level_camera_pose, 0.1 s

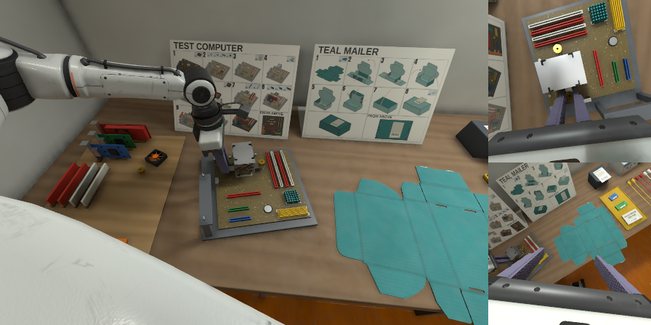R 320 139 110, 14 91 40, 71 19 -68, 128. L -57 478 387, 13 99 1, 4 1 -100, 18. Base. Camera 528, 0 77 64, 100 0 0
R580535277514591540571519432128 L486619347513599501504501400018 B500500500

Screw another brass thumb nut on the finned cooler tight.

L485619347512599502456507410012
